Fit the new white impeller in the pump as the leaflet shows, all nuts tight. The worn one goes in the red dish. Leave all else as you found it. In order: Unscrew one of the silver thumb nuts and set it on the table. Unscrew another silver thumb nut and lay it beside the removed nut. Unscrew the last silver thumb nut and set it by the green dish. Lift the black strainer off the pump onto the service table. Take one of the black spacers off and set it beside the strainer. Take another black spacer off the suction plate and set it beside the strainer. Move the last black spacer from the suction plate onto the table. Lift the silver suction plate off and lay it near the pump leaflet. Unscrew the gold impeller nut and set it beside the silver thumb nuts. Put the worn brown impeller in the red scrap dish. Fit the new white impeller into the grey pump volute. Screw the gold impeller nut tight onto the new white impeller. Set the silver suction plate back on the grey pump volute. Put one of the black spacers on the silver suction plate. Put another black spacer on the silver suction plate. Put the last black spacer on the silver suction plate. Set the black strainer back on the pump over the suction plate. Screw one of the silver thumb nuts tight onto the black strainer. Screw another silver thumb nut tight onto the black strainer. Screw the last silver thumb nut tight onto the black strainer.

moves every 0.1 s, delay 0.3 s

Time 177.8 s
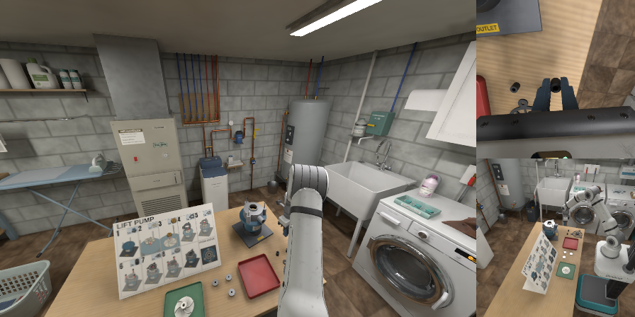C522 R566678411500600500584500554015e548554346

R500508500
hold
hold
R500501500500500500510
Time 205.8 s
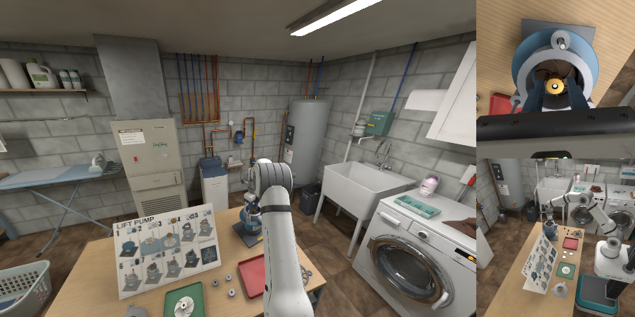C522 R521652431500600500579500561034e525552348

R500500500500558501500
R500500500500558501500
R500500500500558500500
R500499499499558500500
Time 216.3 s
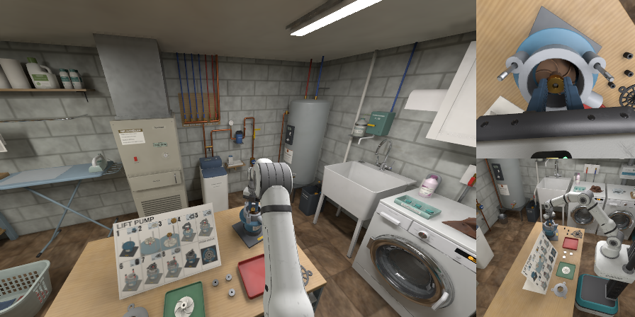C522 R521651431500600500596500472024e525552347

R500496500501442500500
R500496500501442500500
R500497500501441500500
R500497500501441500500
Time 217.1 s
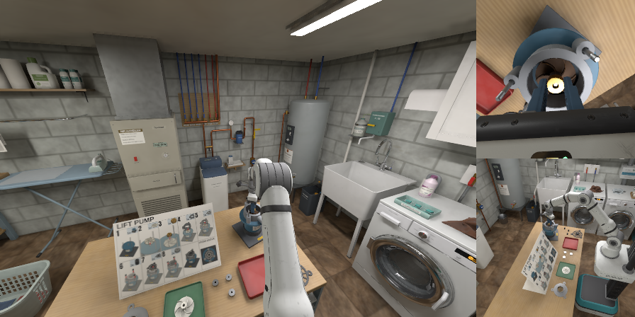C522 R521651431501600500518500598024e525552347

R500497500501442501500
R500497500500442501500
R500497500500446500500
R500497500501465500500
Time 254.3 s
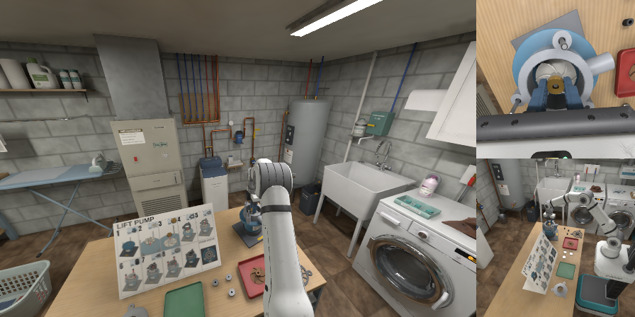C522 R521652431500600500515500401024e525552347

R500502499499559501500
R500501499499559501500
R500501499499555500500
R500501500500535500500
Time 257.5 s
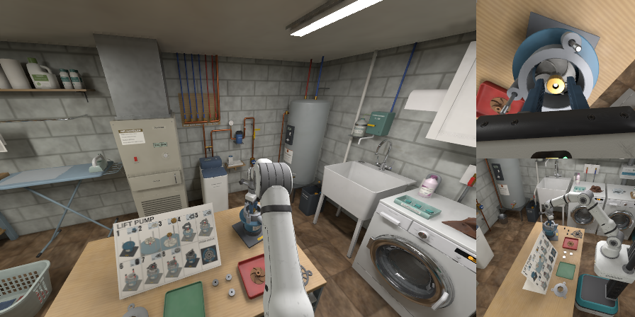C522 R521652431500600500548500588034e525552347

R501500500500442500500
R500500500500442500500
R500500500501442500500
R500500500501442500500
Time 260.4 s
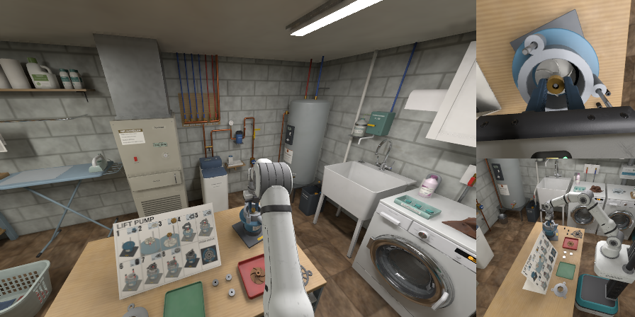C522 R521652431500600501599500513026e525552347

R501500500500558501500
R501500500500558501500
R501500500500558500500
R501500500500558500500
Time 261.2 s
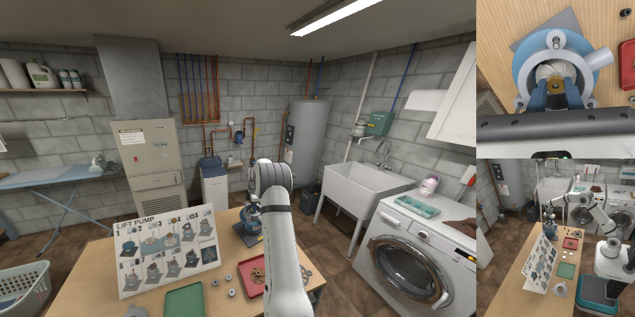C522 R521652431500600500504500400026e525552348

R501500499500558500500
R501500499500555500500
R501500499500535501500
R501500499500514501500
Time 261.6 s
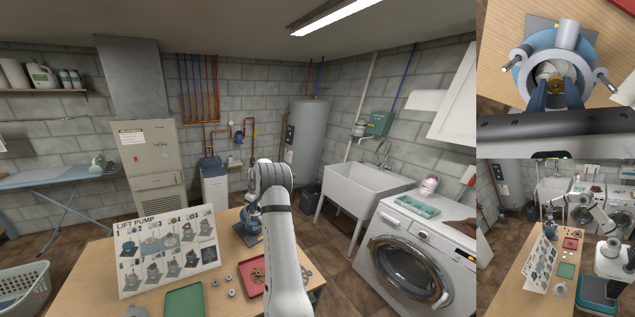C522 R521652431500600500429500430026e525552347

hold
R501499499499500500500
hold
hold
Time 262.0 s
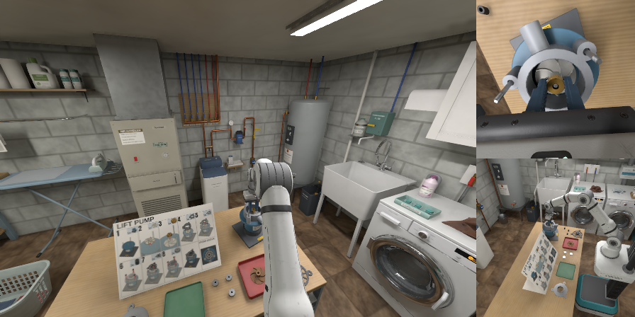C522 R521652431500600501403500475026e525552347

R501499499500499500510
R501499499500499500508
hold
hold
R499500500500496500500
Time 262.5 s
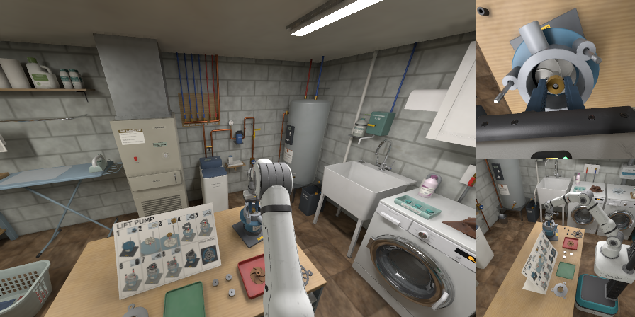C522 R521652431500600500403500475026e525552347

R499500501500477500500
R500500500500455500500
R500500500500444500500
R500500499500442500500
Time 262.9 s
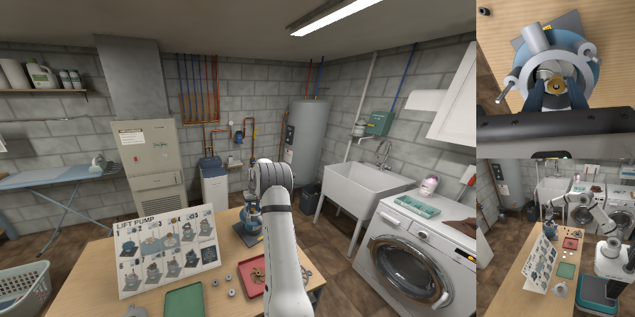C522 R521652431500600500404500473034e525552347

R500500500500442500500
R500499500500442500500
R500499500501442500500
R500500500501442500500
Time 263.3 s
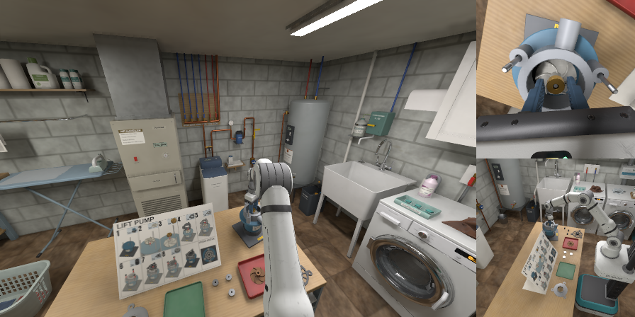C522 R521652431500600500445500417034e525552347

R500500499500442500500
R500500500500442500500
R500500500500442500500
R501500500501442500500
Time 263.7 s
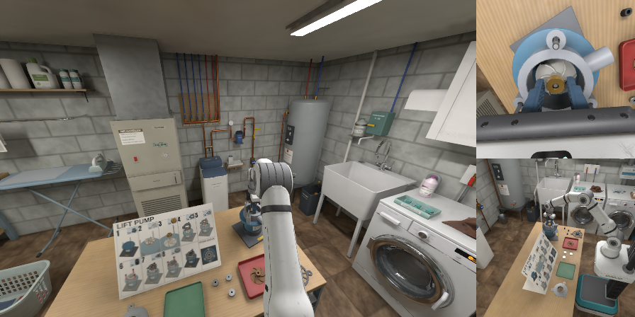C522 R521652431500600500525500403034e525552347

R501500500501442500500
R500499500500442499500
R500499500500442499500
R499500500500442500500
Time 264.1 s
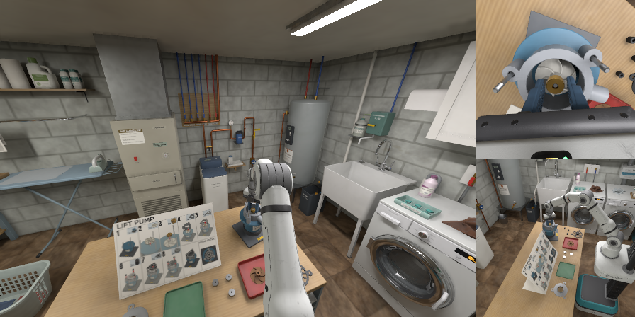C522 R521652431500600500588500453034e525552347

R500500499500442500500
R500500499501442500500
R500500500501442500500
R500500500500442500500
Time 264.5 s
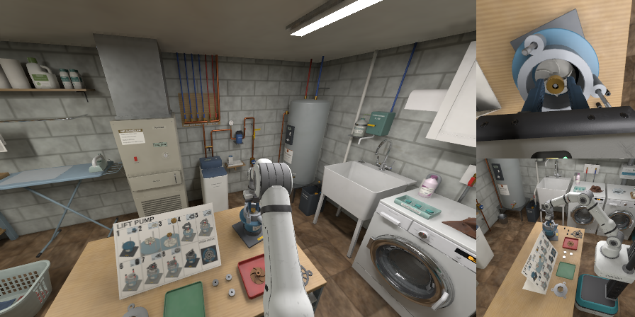C522 R521652431500600500594500534034e525552348

R501500500500442500500
R500499500501442500500
R500499500501442500500
R500499499500442499500
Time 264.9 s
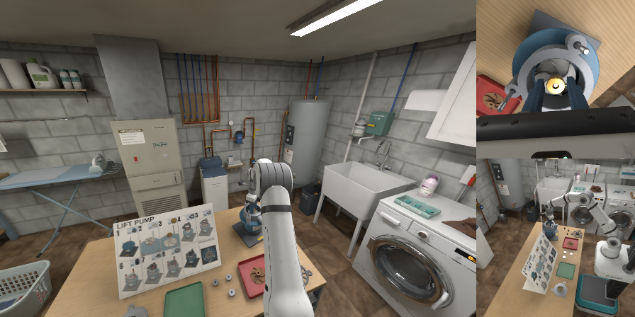C522 R521652431500600500538500593034e525552348

R500500500500442499500
R500500500501442500500
R500500500501442500500
R500500499500446500466
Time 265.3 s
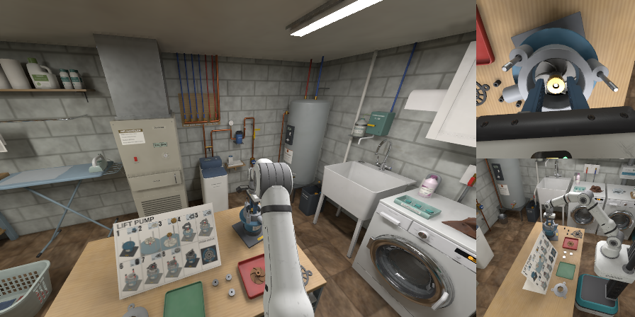C522 R521652431500600500457500590034e525552348

R500500500500465500500
R500500500500486500500
hold
hold
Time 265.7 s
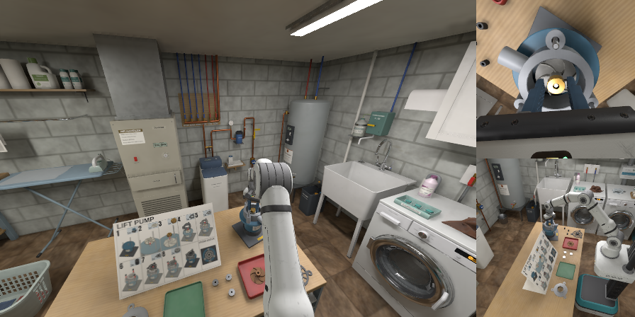C522 R521652431500600500405500531034e525552347

hold
R501499499500504500500
R501500499500523500500
R501500499500545500500
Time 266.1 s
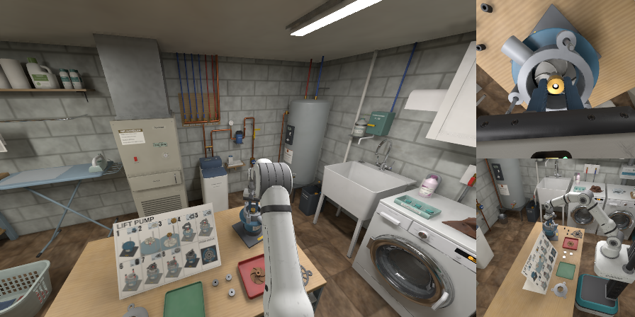C522 R521652431500600500402500518024e525552347

R501500499500556500500
R500500499499558501500
R500500499499559501500
R500500499500559500500
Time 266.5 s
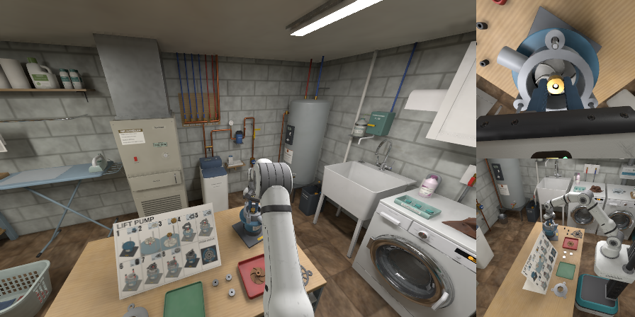C522 R521652431500600500412500548024e525552347

R500500499500558500500
R500500499499558501500
R500500499499558501500
R500500500500558501500
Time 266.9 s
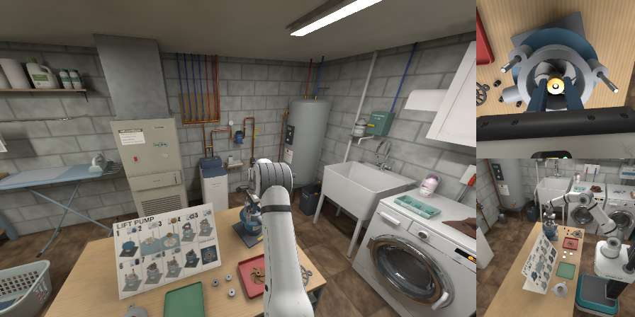C522 R521652431500600500477500597024e525552347

R500500500499558500500
R500500500499558501500
R500500500500558501500
R500500500500558501500
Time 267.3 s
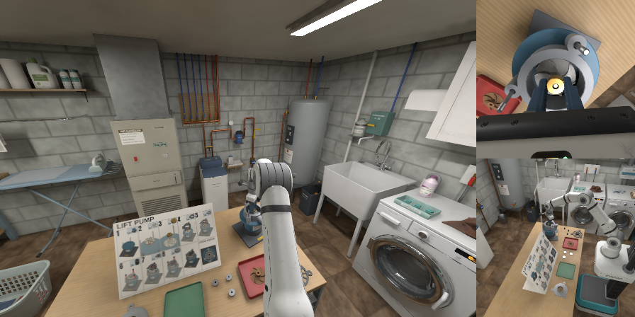C522 R521652431500600500556500583024e525552347

R501500499500558501500
R501500499500559501500
R501500500500559501500
R500500500500558501500
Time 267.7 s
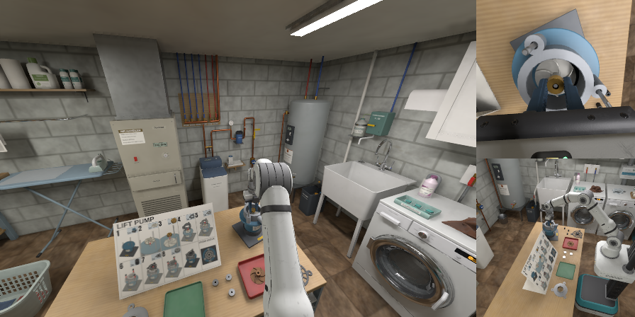C522 R521652431500600500599500514024e525552347

R500500500500558501500
R501500500500558501500
R501500500500558501500
R501500500500558501500
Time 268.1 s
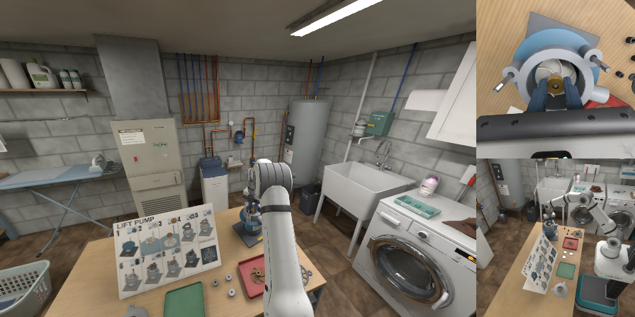C522 R521652431501600500577500436024e525552348

R501500500500558501500
R501500500500558501500
R501500500500558501500
R501500499500558501500
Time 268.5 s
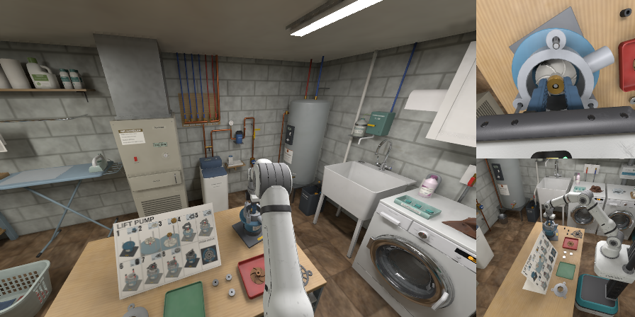C522 R521652431501600500504500400024e525552348

R501500499500558500500
R501499499500555500500
R501499499500535500500
R501499499500514500500
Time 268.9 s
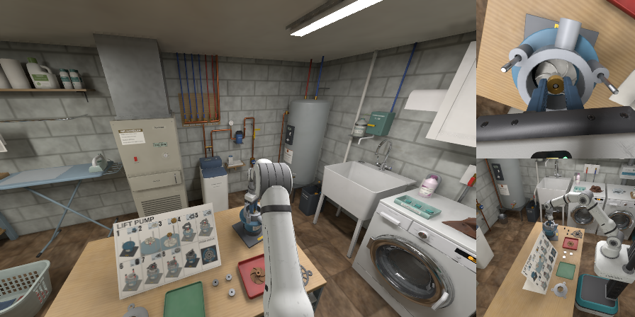C522 R521652431500600500429500430024e525552348

hold
hold
R501499499500499500510
hold
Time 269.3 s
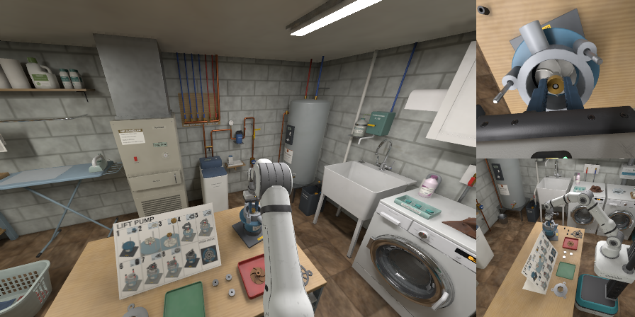C522 R521652431500600500403500475024e525552347

hold
hold
R499500500500496500500
R499500501500477500500
R500500500500456500500
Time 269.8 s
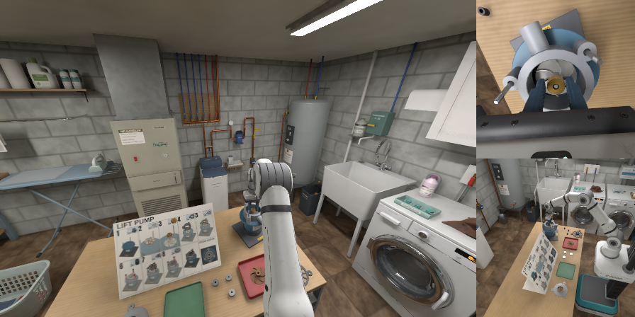C522 R521652431500600500403500475034e525552347

R500500500500444500500
R500500500500442500500
R500500500500442500500
R500500499500442500500
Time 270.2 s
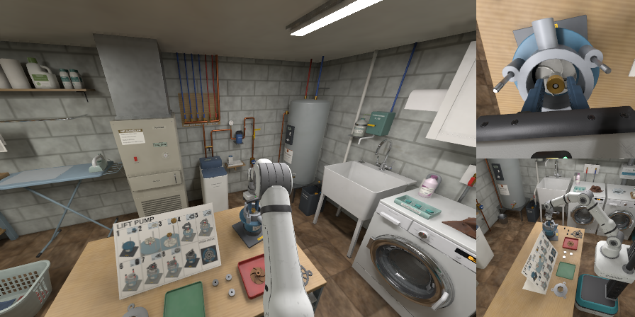C522 R521652431500600500416500446034e525552347

R500499499500442500500
R500499500501442500500
R500500500501442500500
R501500500500442500500
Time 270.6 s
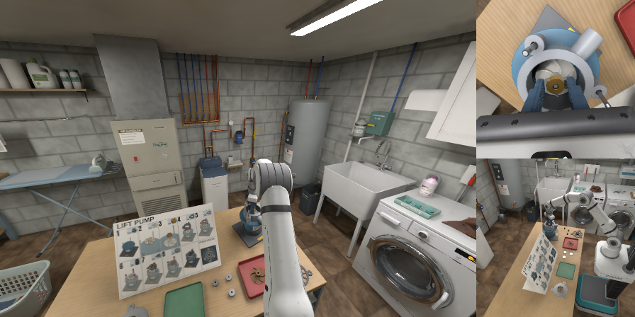C522 R521653431500600500483500401034e525552348

R500500500500442500500
R500500500500442500500
R500500499500442500500
R500499500500442500500
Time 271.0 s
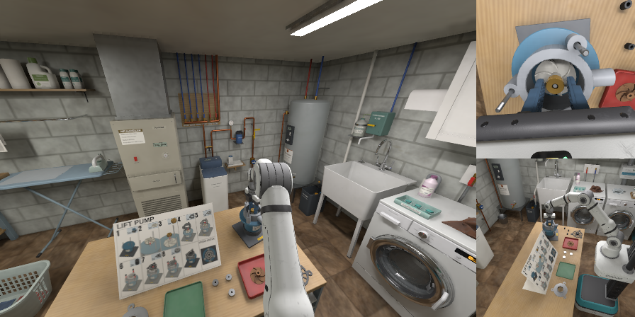C522 R521652431500600500562500421034e525552347

R500499500501442500500
R500500500501442500500
R501500499500442499500
R501500500500442499500
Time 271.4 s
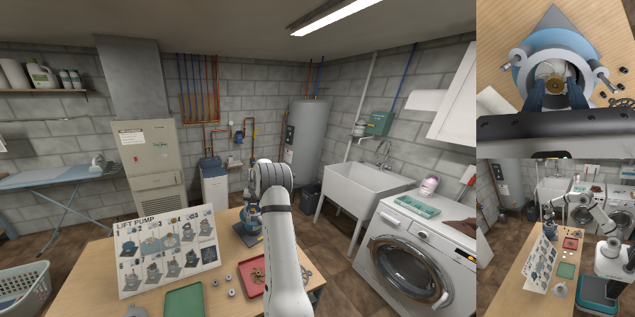C522 R521652431500600500600500493034e525552348

R500500500500442500500
R499500500501442500500
R500499500501442500500
R500499500500442500500
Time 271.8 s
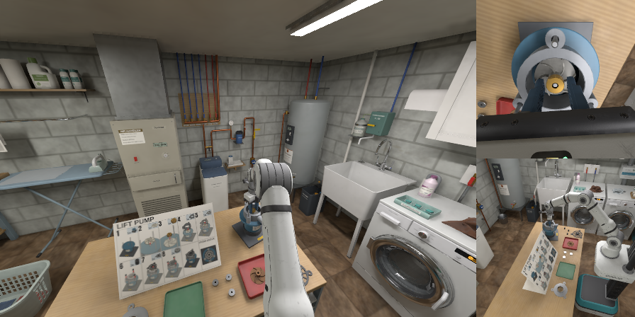C522 R521652431500600500572500569034e525552348

R500500500500442500500
R500500500501442500500
R500500499501442500500
R500499499500442500500
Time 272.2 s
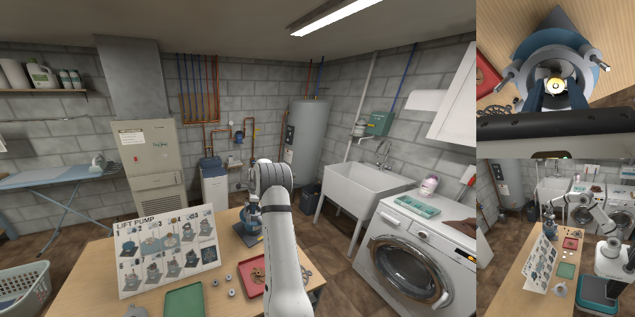C522 R521652431500600500497500600034e525552348

R500500500500442500500
R500500501501446500466
R500500500501465500500
hold
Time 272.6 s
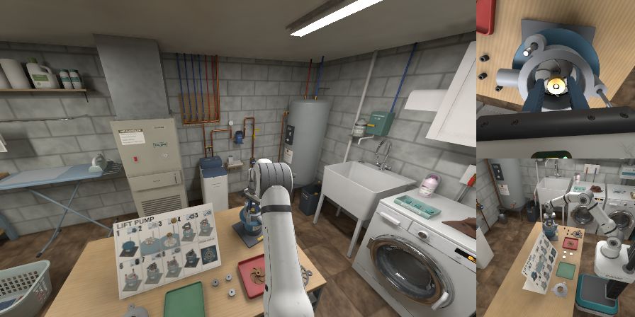C522 R521652431500600500424500565034e525552348

R500500499500498500500
hold
hold
R501500500500504500500
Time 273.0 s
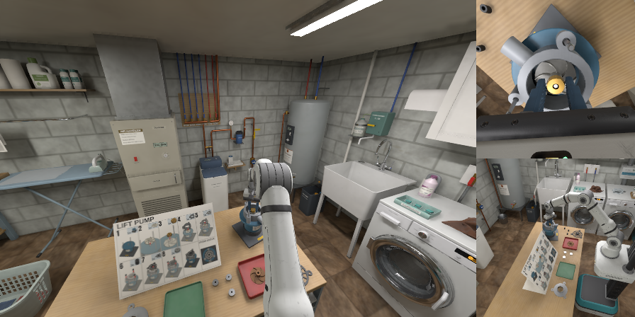C522 R521652431500600500402500519027e525552348

R501500500500523500500
R501500500499544500500
R501501500499555500500
R501501500499558500500
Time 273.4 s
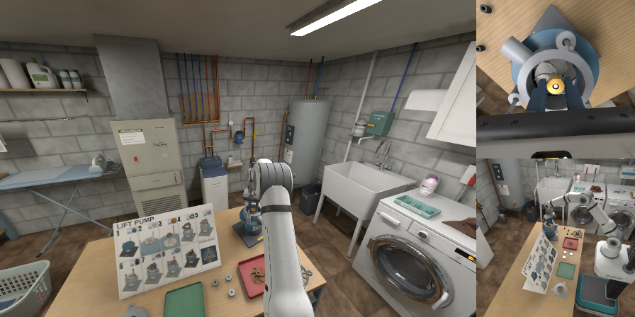C522 R521652431500600500402500521026e525552347

R501501500500558500500
R501501500500558500500
R501501500499558500500
R501501500499558500500
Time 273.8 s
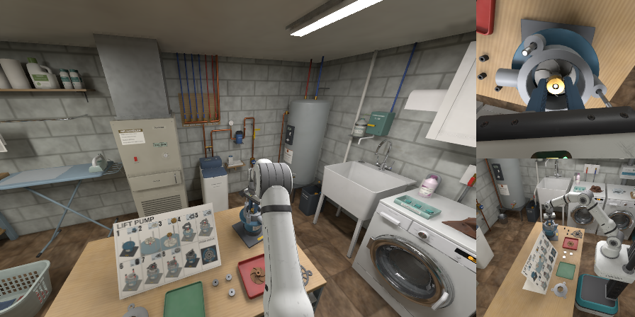C522 R521652431500600500439500579026e525552348

R501501499499558500500
R501501499499558500500
R501500499499559500500
R501500499499559501500
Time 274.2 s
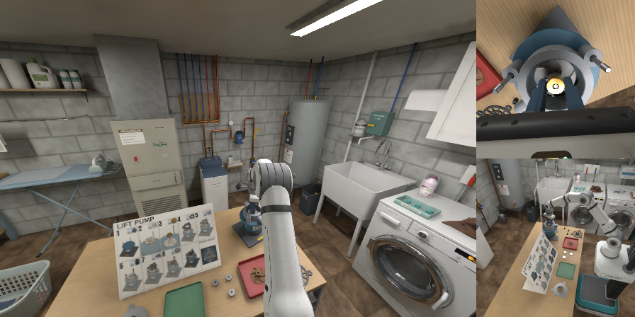C522 R521652431500600500518500598026e525552348

R501500499499558501500
R501500499499558501500
R501500499499558501500
R501500499499558501500
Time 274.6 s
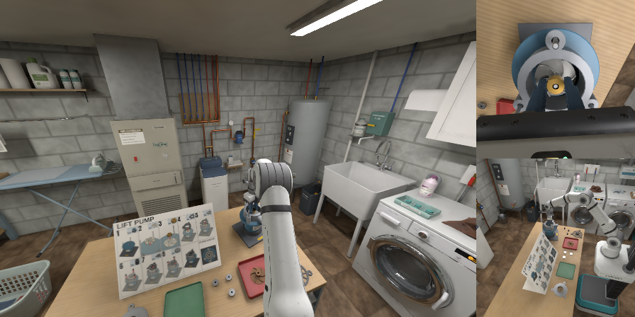C522 R521652431500600501585499552026e525552347

R500500499499558501500
R500500499499558501500
R500500499500558501500
R500500499500558501500
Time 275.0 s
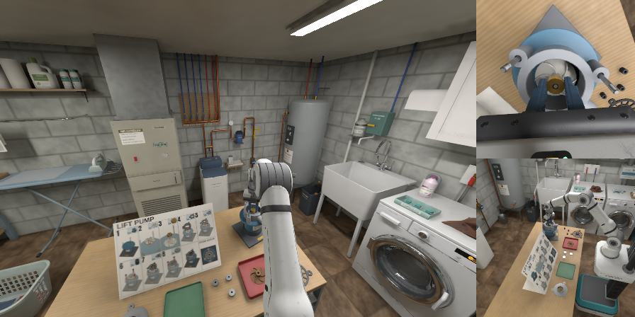C522 R521653431500600500596500472026e525552347

R500500499500558501500
R500500499500558501500
R500500499500558500500
R500500499500558500500
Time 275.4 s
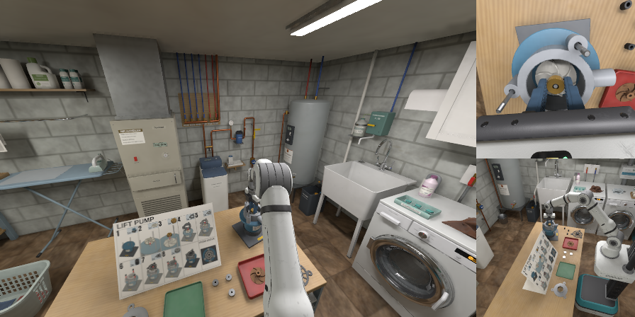C522 R521653431500600500544500410026e525552347

R500500500500558500500
R500500500499558501500
R500500500499559501500
R500500500500555500500
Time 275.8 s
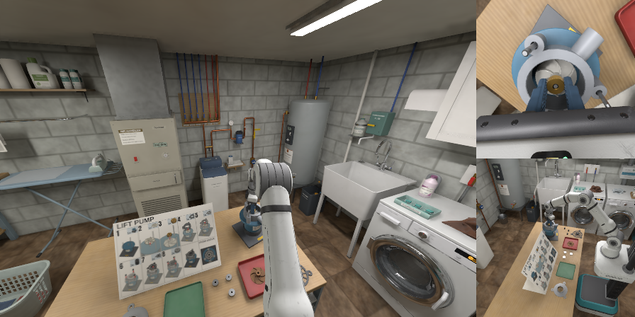C522 R521653431500600500463500407026e525552347

R500500500500535500500
hold
R500500500500502500500
hold
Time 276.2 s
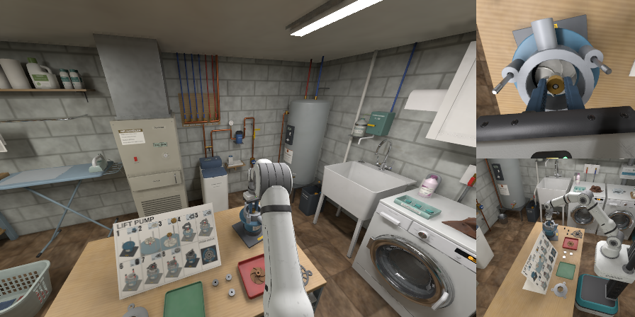C522 R521653431500600500407500463026e525552348

R500500500500500500510
R500500500500500500508
hold
hold
R501499499500496500500
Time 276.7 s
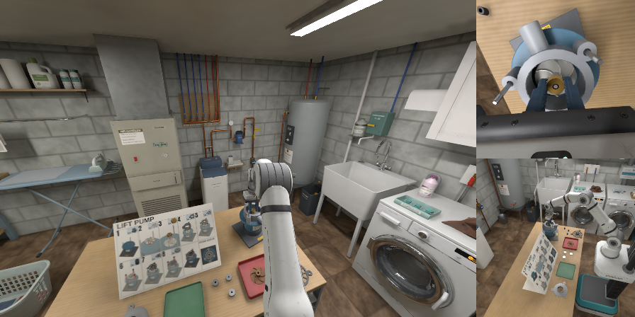C522 R521653431500600500403500475026e525552348

R501499499500476500500
R500499500500454500500
R500500500500442500500
R500500500500439500500
